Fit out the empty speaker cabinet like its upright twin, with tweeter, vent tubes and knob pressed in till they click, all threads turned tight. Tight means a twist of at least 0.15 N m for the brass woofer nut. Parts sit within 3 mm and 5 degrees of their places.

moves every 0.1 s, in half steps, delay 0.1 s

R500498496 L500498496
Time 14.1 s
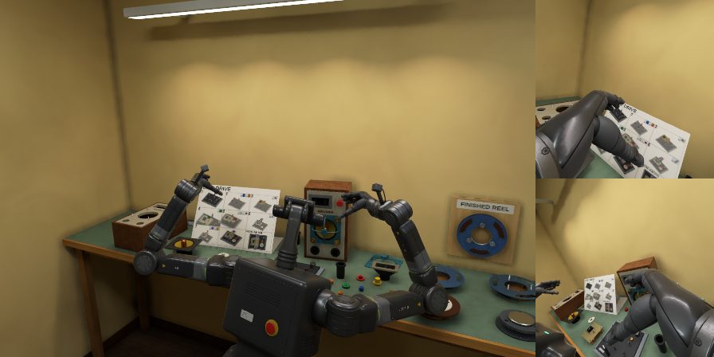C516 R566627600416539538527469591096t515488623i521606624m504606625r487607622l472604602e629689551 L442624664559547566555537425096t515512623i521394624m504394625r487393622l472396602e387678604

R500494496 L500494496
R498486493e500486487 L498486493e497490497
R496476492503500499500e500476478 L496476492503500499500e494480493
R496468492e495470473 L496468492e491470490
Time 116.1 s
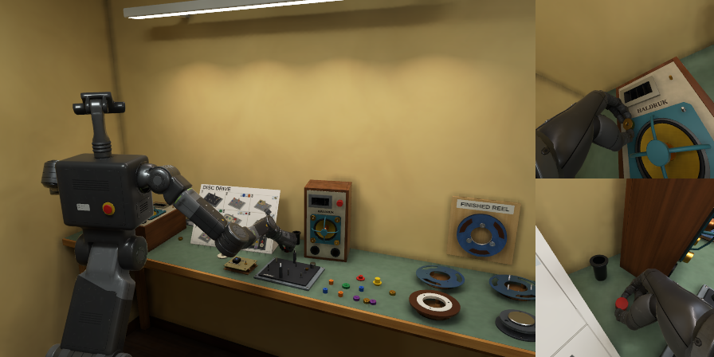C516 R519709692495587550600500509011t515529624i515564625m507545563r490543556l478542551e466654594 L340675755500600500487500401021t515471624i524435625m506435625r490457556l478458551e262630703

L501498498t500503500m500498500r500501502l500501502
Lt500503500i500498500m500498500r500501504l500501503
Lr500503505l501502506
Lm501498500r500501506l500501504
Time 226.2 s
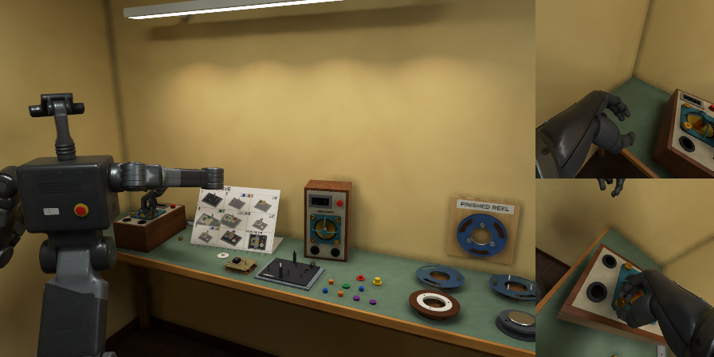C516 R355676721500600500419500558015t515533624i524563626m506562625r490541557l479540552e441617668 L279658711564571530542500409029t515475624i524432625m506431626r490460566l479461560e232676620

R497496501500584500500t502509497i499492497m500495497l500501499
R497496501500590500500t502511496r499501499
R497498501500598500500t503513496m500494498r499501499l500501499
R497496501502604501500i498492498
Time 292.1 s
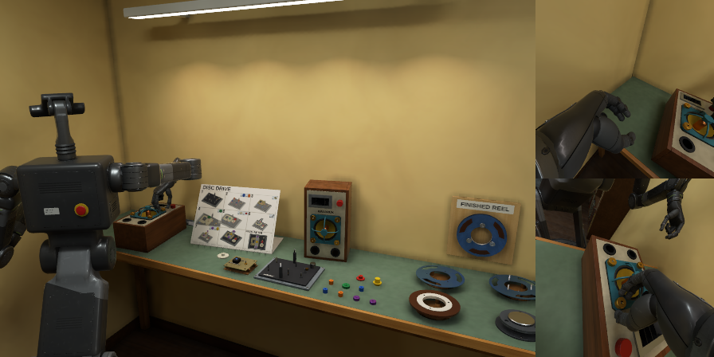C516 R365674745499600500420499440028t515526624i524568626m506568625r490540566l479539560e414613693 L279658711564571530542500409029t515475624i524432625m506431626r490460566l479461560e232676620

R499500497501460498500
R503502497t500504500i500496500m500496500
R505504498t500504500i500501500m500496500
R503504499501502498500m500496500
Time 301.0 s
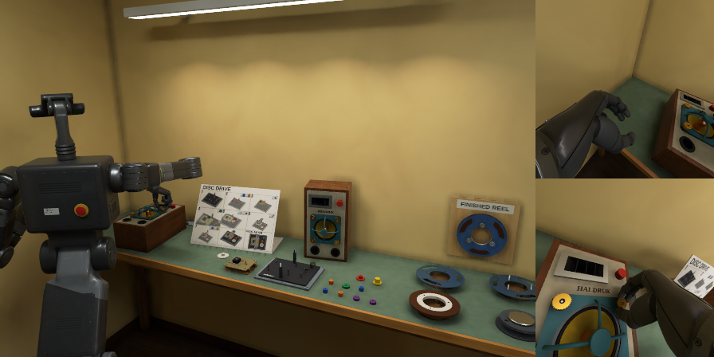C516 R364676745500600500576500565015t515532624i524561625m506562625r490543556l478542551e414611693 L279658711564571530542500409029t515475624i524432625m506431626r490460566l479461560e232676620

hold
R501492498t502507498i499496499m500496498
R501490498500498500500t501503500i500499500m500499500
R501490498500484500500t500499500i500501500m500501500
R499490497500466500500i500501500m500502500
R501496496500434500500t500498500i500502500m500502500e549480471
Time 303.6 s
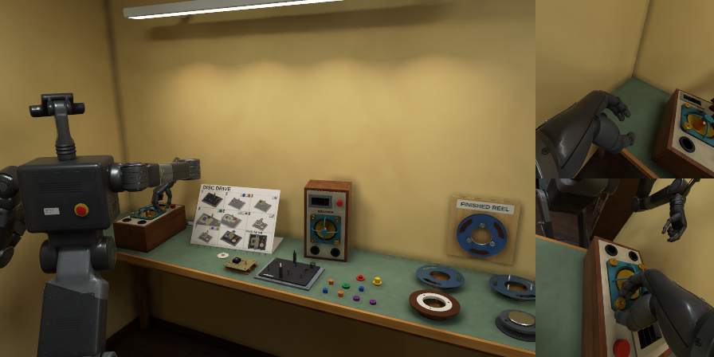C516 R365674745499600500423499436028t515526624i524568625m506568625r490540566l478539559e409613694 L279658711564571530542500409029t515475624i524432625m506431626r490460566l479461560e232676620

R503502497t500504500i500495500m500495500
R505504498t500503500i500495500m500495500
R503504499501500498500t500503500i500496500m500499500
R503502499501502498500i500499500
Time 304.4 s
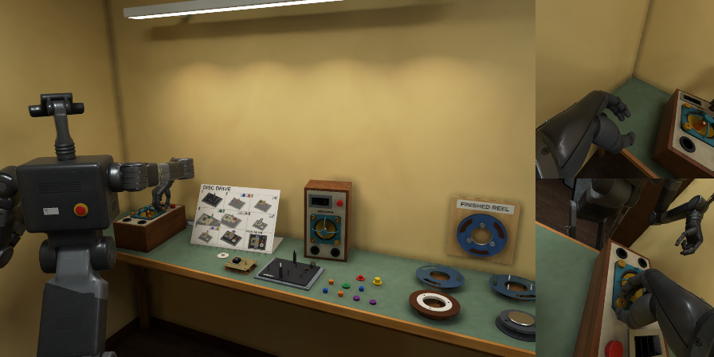C516 R364675745501600500419501441016t515532623i524562625m507563626r490540565l478539559e414613692 L279658711564571530542500409029t515475624i524432625m506431626r490460566l479461560e232676620

R505496498501614503500r500500497
R503496499501608503500r500500497l501501498e586480436
R503498499502598501500l501501498e564462449
R503496499502584501500r500500497l500500498
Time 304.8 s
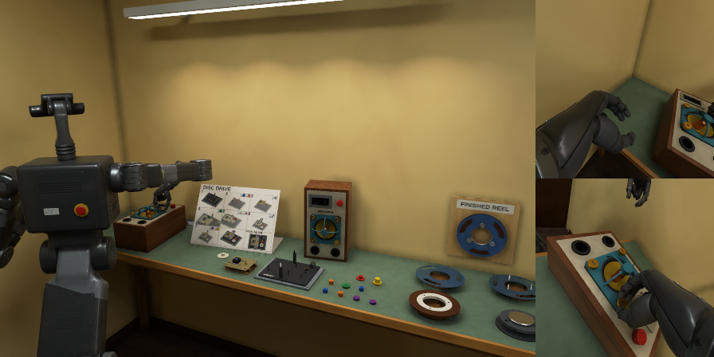C516 R365675745501600500400501507014t514533623i524561625m506563625r490540562l479539556e428611683 L279658711564571530542500409029t515475624i524432625m506431626r490460566l479461560e232676620

R503496499501572503500r500500497l500500498
R502496501501564503500
R501496498500562500500r500501497l500501498
R501496498500562500500e507490492
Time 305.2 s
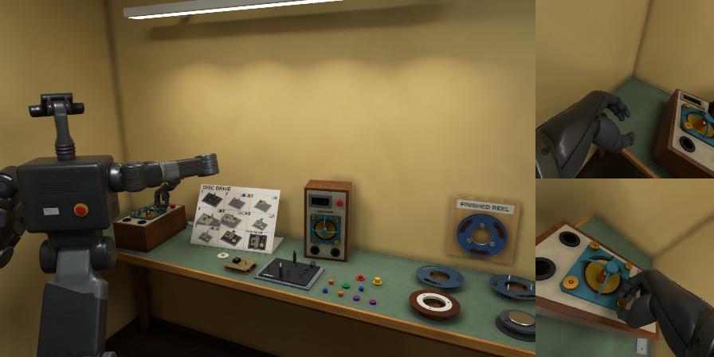C516 R365676745500600499418501558014t515533623i524561625m506562625r491540559l479540553e435604677 L279658711564571530542500409029t515475624i524432625m506431626r490460566l479461560e232676620

R501496498502562501500
R501498498502564501500m500492497r499501499l500501499
R501498498500570500500
R501496498500582500500
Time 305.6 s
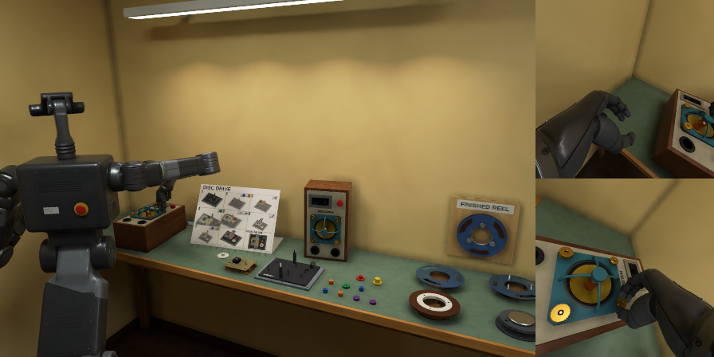C516 R364676744500600500452500588014t515533623i524561625m506562625r490541557l479541552e435604677 L279658711564571530542500409029t515475624i524432625m506431626r490460566l479461560e232675619

R500496500500594500500r500502499e463514535
R500496500500606500500
R500496500500612500500e430514557
R500498500501614498500
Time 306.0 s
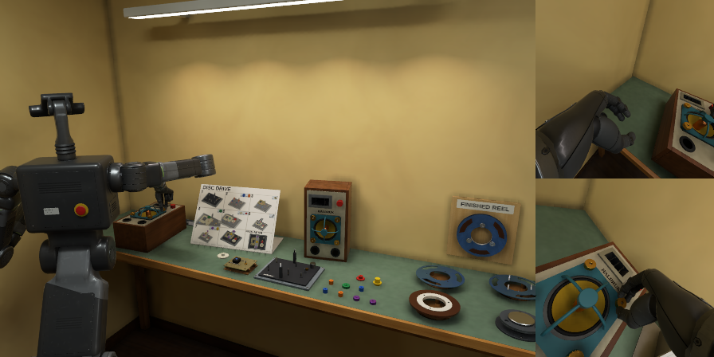C516 R364675745499600499526501597014t515533623i524561625m506562625r490543556l478541551e425608686 L279659711564571530542500409029t515475624i524432625m506431626r490460566l479461560e232676620

R500498500501604498500
R501496498501564498500
hold
hold
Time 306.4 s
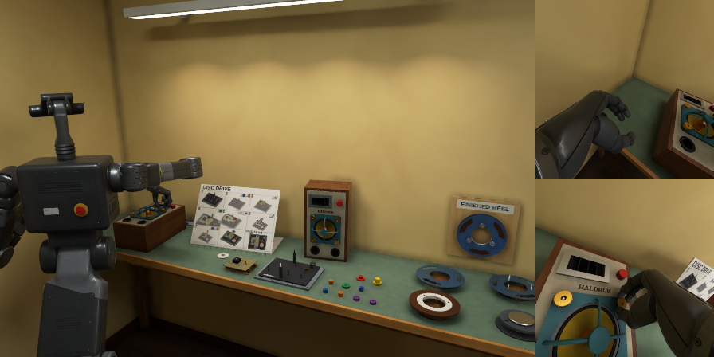C516 R364675745500600500575500566014t514533623i524561625m506562625r490543556l478541551e414612692 L279658711564571530542500409029t515475624i524432625m506431626r490460566l479461560e232676620

R501496496500500500500
R501494496t501506499i499496499m500497499
R501492498500498500500t499500500i499500500m500501500
R501490498500484500500t500499500i500501500e513488494
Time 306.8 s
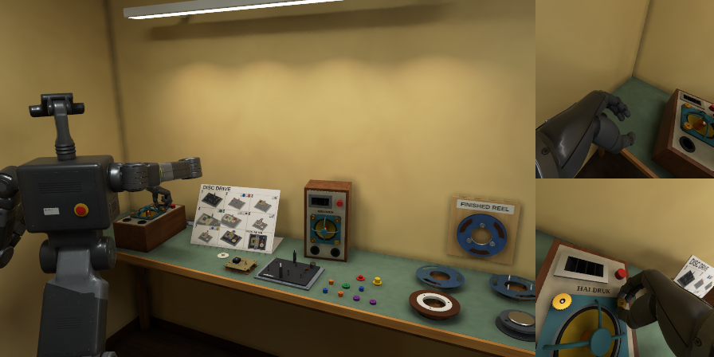C516 R364675745500600500576500565014t515532624i524561625m506562625r490543556l478541551e414612693 L279658711564571530542500409029t515475624i524432625m506431626r490460566l479461560e232676620

R501492496500464500500t500499500i500502500m500502500e529484485
R501496496500434500500t500498500i500502500m500502500e552482470
R503500497500406500500t500496500i500505500m500505500r500499501l500500501
R503498497500394500500t500496500
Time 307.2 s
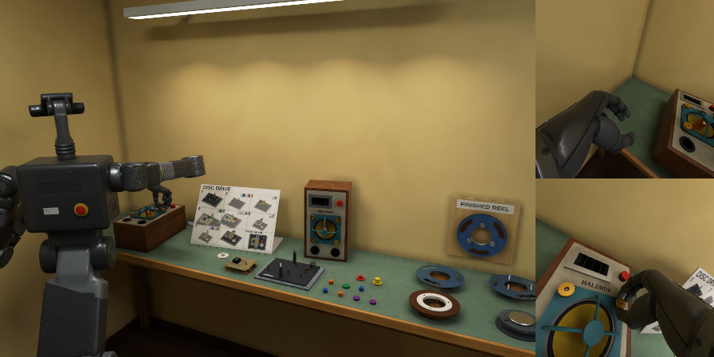C516 R364674745500600500549500587019t514530624i524563625m506564626r490543556l478541551e423608687 L279658711564571530542500409029t515475624i524432625m506431626r490460566l479461560e232676620

R503498497500390500500r500498503e570480443
R501496498502400501500t501498500i500502500r500498506l501497503
R501496498501408503500l500499503e536470466
R500498500499418502500l500499503
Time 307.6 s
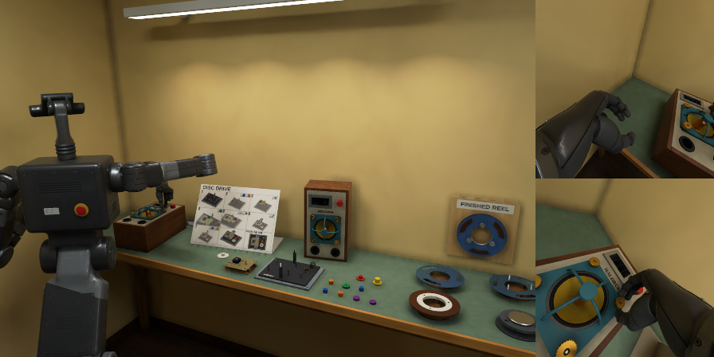C516 R365674744501600500484501599026t514527624i524567625m506568626r490541559l478541553e433605679 L280658711564571530542500409029t515475624i524432625m506431626r490460566l479461560e232676620

R499496502500430500500t500499501m501500500r500500502l500500502
R499496502502436501500r500500502
R502498501502438501500r500500502l501500502
R502500501500438500500r500500502
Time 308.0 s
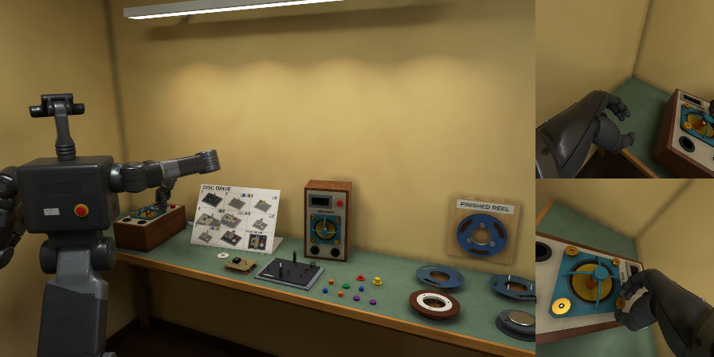C516 R365674744501600499435501576027t515526625i524568625m506568626r490540563l478539556e436601677 L279658711564571530542500409029t515475624i524432625m506431626r490460566l479461560e232676620

R500500500500438500500r500500502l500500502e491542507
R498498499500436500500l500500502e486554510
R498498499500428500500
R498500499500412500500
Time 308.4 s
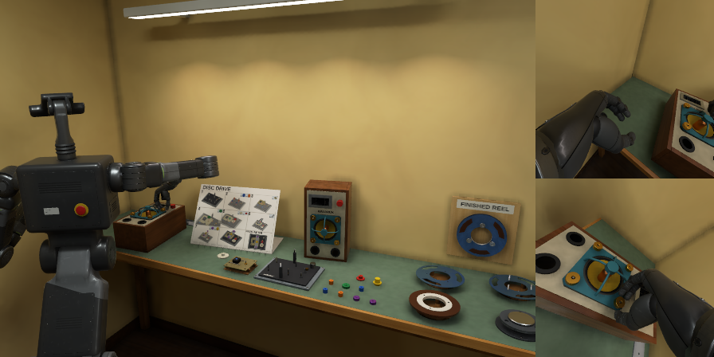C516 R365674745500600500409500540027t515526625i524568625m507568626r490540566l478539558e434608678 L279658711564571530542500409029t515475624i524432625m506431626r490460566l479461560e232676620

R497498501501398498500
R497498501501392498500
R496498500501390498500e398502567
R496498499501390498500
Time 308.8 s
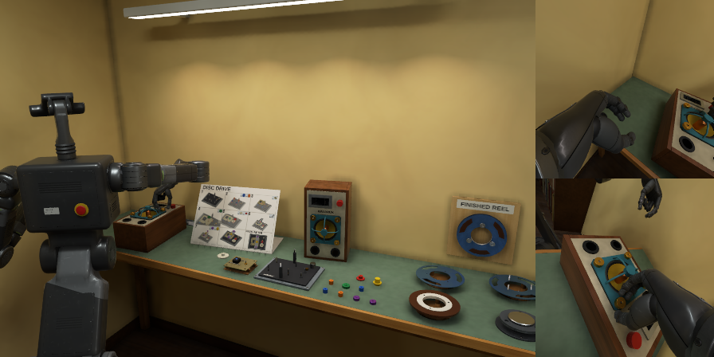C516 R365674745500600500404500472027t515526625i524568625m507568626r490540566l479540559e421614688 L280658711564571530542500409029t515475624i524432625m506431626r490460566l479461560e232676620

R498498499501406498500t500506500i500496500m500495500
R501500498501448498500
R503502497501482498500t500506499i500496500m500494499
R505502498t500505499i500495500m500495499
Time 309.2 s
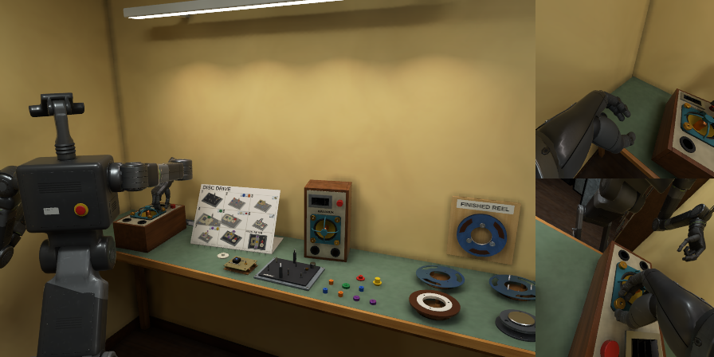C516 R364675745499600500438499421020t515529625i524565625m507564626r490540566l479540559e403614697 L279659711564571530542500409029t515475624i524432625m506431626r490460566l479461560e232676620

R503504499t500501500m500499500
R503502499501502498500t501503499i499500499m500498499
R503502499501522498500t501509498i499498499m499495498r500500498l500500499
R503500499501564498500t502515495i499496498m499492497r500500497l501500497e568498472
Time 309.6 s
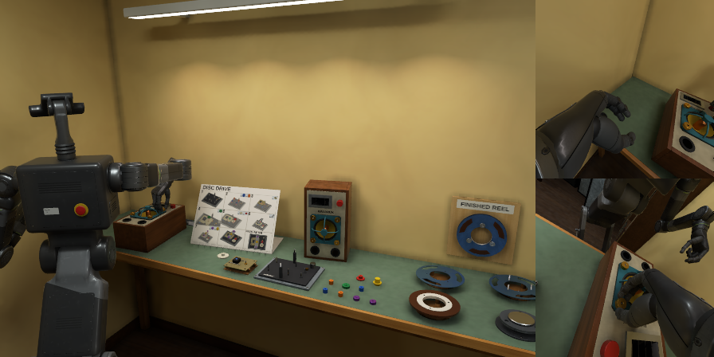C516 R364675745499600500439500420017t515531625i524562625m507563626r490540566l479540559e402614697 L279658711564571530542500409029t515475624i524432625m506431626r490460566l479461560e232676620

R503500499500598500500t502515495i499494498
R503498497501612503500i499493498m500491496r500500497
R503498497501612503500t501513496r500500497l500500498e602492433
R501496496501606503500t501512496l500500498
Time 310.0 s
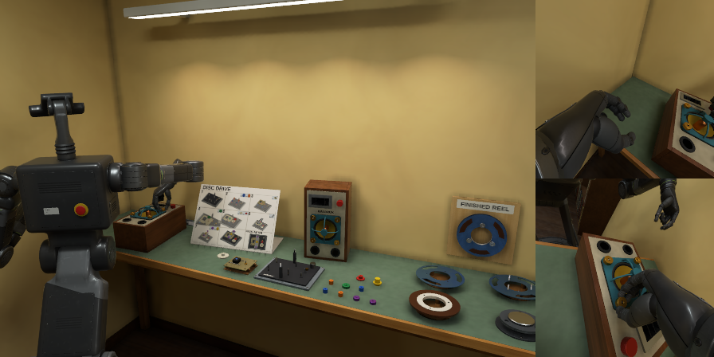C516 R365676745501600500405501469014t515534624i524563625m506563625r490540563l479540556e419615689 L279658711564571530542500409029t515475624i524432625m506431626r490460566l479461560e232676620

R501496498502598501500r500500497l500500498e563468451
R501496498502586501500l500501498
R501496498501572503500r500501497l500501498
R501496498501564503500e519466484
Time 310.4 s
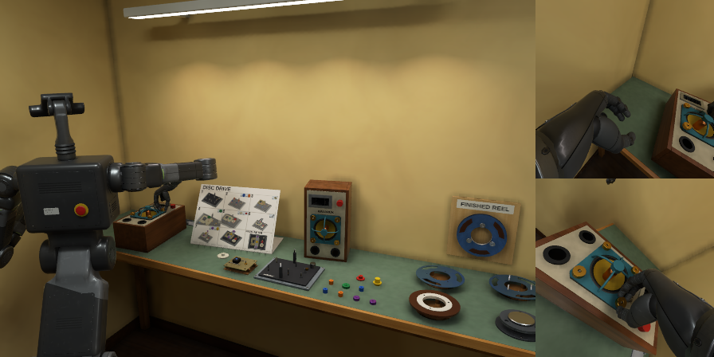C516 R365676745501600500408501538014t514534624i524563625m506563625r490540559l479540554e433609678 L279658711564571530542500409029t515475624i524432625m506431626r490460566l479461560e232676620

R499496497502564501500l500501498
R499496497500564500500r499501498
R499496497499562502500e500488500
R498496499499562502500
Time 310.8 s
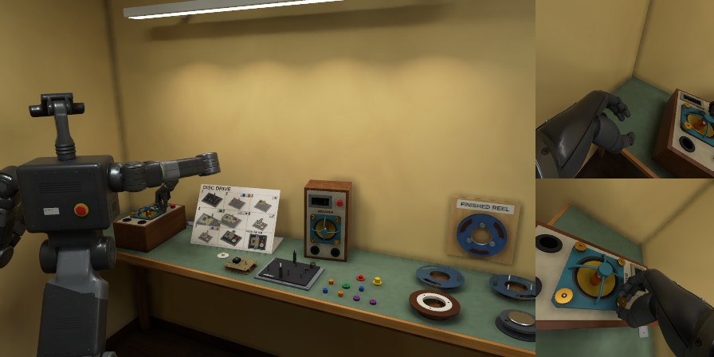C516 R365676744501600500434501575014t514534624i524563625m506563625r490541557l478541552e436604676 L279658711564571530542500409029t515475624i524432625m506431626r490460566l479461560e232676620

R498498499500570500500i498492498r500502499
R498496499500584500500
R498496499500596500500e463516535
R498498499500606500500
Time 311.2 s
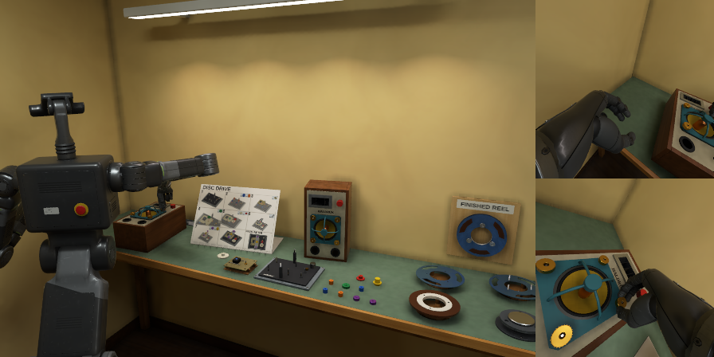C516 R364676744500600499480501598014t514534624i524563625m506563625r490543556l478541551e433605679 L279658711564571530542500409029t515475624i524432625m506431626r490460566l479461560e232676620

R499496502500612500500e427512558
R499496502500614500500
R500496500501602498500
R501496498501560498500t503514496i498495498m500493497
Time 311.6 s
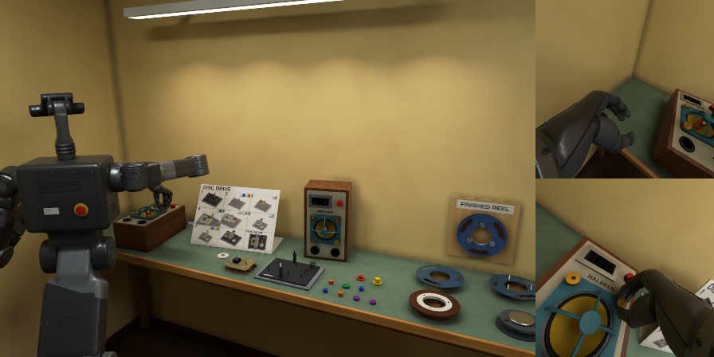C516 R364676745499600500564500577014t514533624i524561625m506562625r490543556l478541551e416610691 L279658711564571530542500409029t515475624i524432625m506431626r490460566l479461560e232676620

hold
hold
hold
hold
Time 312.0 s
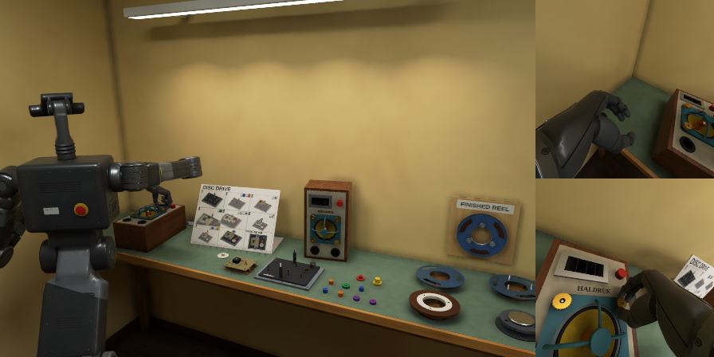C516 R364676745500600500576500565014t514533624i523562625m506562625r490543556l478541551e414611692 L279658711564571530542500409029t515475624i524432625m506431626r490460566l479461560e232676620

R501494498t502509498i499496499m500495499
R501492498500498500500t500502500i500499500m500499500
R501492498500486500500t500499500i500501500m500501500e510484497
R501492498500466500500t500499500i500501500e526480488
R501494498500434500500t500499499i500502499m500502499
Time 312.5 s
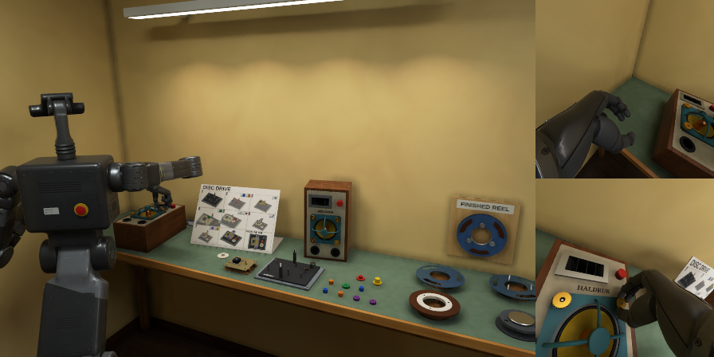C516 R364675745500600500573500568017t514531625i524563625m506563625r490543556l478541551e415610692 L279659711564571530542500409029t515475624i524432625m506431626r490460566l479461560e232676620

R501496496500406500500t500498500i500503500m500503500
R503498497500392500500t500496500i500503500m500504500
R503498497500390500500t500496500r500498502l500499501e568482444
R501498496500400500500i500502500m500502500r500499504l500499503
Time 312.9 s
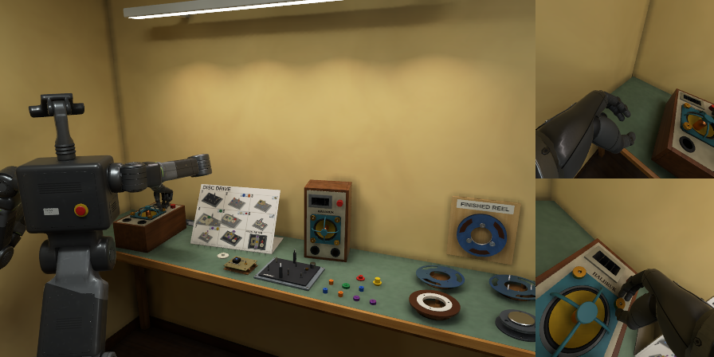C516 R364674745500600499521501598022t514529624i524566625m506566625r490543556l478541551e427607684 L279658711564571530542500409029t515475624i524432625m506431626r490460566l479461560e232676620

R501500498500408500500r500498507l501497504e536472466
R500500500499418502500t501499500l501499505
R500498500501430503500m500501500r500500504
R500498500502436501500i500501500r500500502l500500503
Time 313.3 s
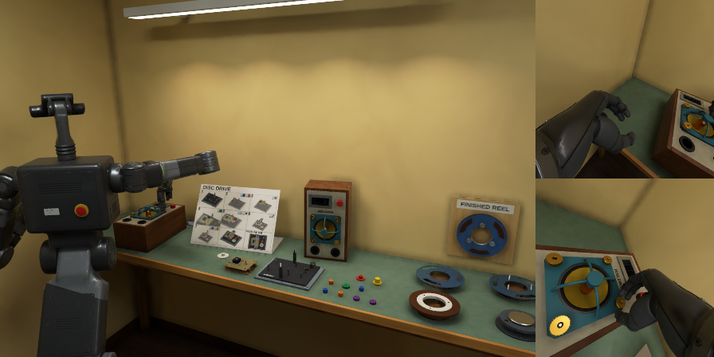C516 R365675744501600499455501589026t514526624i524567625m506568625r490541562l479539555e435602677 L279658711564571530542500409029t515475624i524432625m506431626r490460566l479461560e232676620

R502498501502438501500r500500502
R501496503500438500500l500500502
R499498502500436500500r500500502e491546507
R498500499500432500500r500499501e486562508
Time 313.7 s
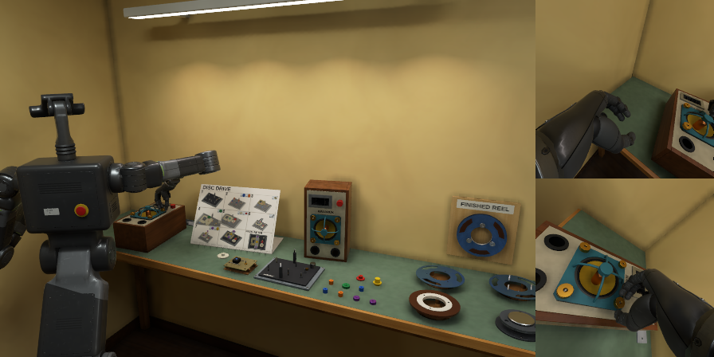C516 R365674745500600500417501555028t515526624i524568625m506568625r490541565l478539559e434605678 L279658711564571530542500409029t515475624i524432625m506431626r490460566l479461560e232676620

R499500497500422500500r500499501e471560519
R498500499501406498500
R497500501501396498500
R497498501500390500500
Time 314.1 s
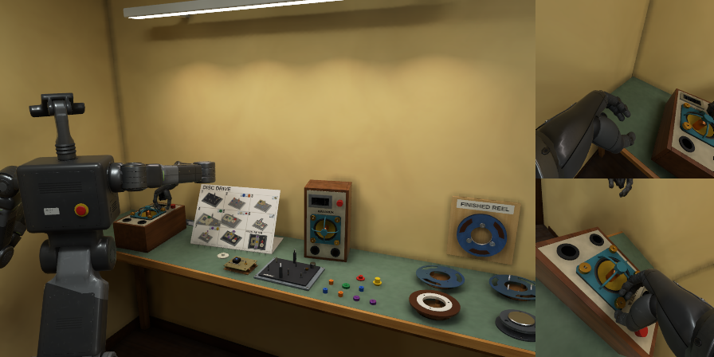C516 R365675745500600500400500508028t515526624i524568625m506569625r490540566l478539559e429614682 L280658711564571530542500409029t515475624i524432625m506431626r490460566l479461560e232676620

R498498499501390498500
R498498499501390498500e387488562
R498498499501410498500t500504500i500496500m500496500
R498498499501454498500i500491500
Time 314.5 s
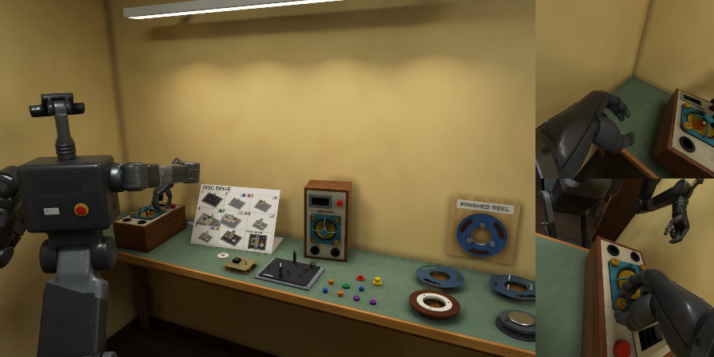C516 R365675745499600500425499434028t515526624i524568625m506569625r490540566l478539559e408616694 L279658711564571530542500409029t515475624i524432625m506431626r490460566l479461560e232676620

R503502499501488496500m500495500
R505502498t500503500i500496500m500495500
R503502499t500503500i500502500m500495500
R502502501501504498500t500503500i500502500m500501500
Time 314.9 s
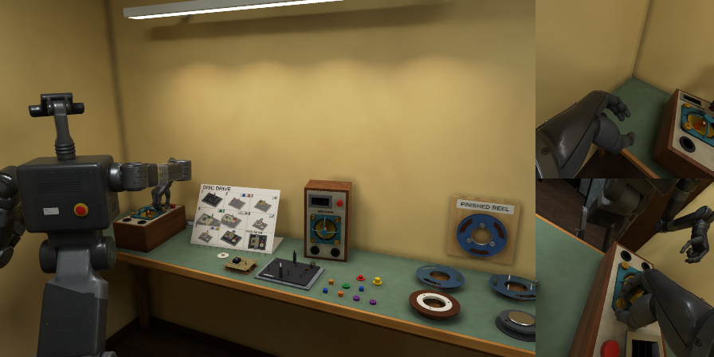C516 R364675745499600500440500420018t515530624i524562625m506564625r490540566l478539559e402615697 L279658711564571530542500409029t515475624i524432625m506431626r490460566l479461560e232676620

R502500501500528500500t500499500i500499500m500499500
R503500499500572500500t500504499i499495499m500496498r500500499e576502469
R503498497500602500500t501510497i499492498m500492497r500500497l501500497
R503496497502612501500t501514495i498491497m500491496e613492433
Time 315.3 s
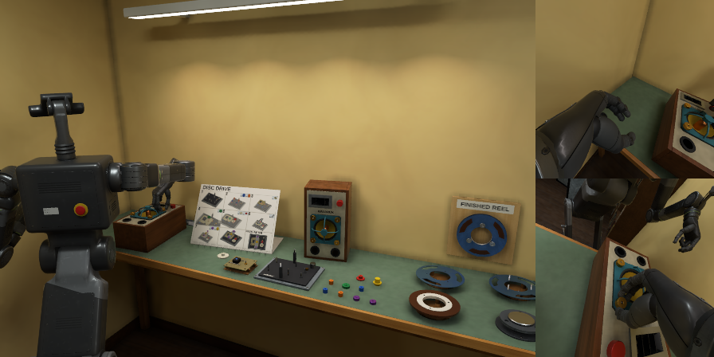C516 R364676745501600500416500445016t515532624i524563625m506563625r490540566l478539559e415615691 L279659711564571530542500409029t515475624i524432625m506431626r490460566l479461560e232676620

R503496497501610503500t501513496r500500497
R503496499501604503500i498491498m499491497r500500497l501500498
R503496499502596501500l501501498e561470452
R503494499502584501500r500500497l500500498
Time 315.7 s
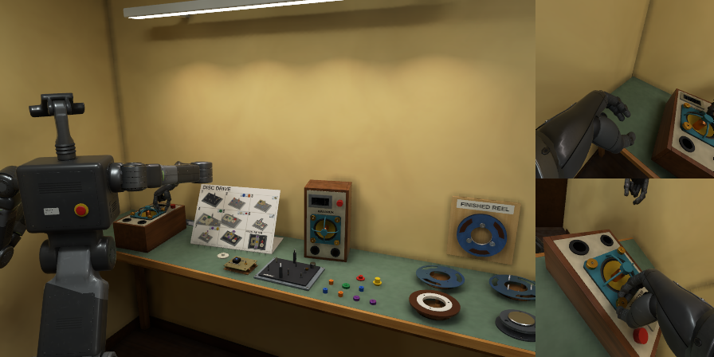C516 R365676745501600499401501510014t515533623i524562625m506563625r490540562l479539556e429614682 L279658711564571530542500409029t515475624i524432625m506431626r490460566l479461560e232676620

R503496499502572501500r500500497l500500498
R500496500502566501500
R501496498502566501500i498491497r500501497l500501498e509468493
R501496498502564501500
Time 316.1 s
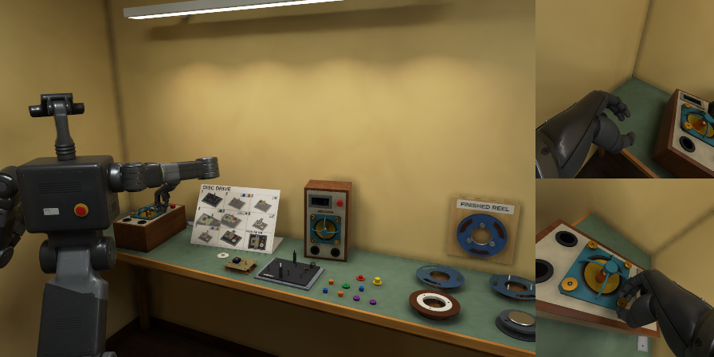C516 R364676745501600499421501561014t515533624i524562626m506562625r490540559l479540553e435608676 L279658711564571530542500409029t515475624i524432625m506431626r490460566l479461560e232676620

R501496498500562500500t502510497i499492497m500493497
R501496498500562500500t502512497i499491497m500492497r499501499l500501499e496502505
R501496498500574500500t501510497i499492497m500493497
R501496498500588500500t501512496i498491497m500492497r500501499l500501499
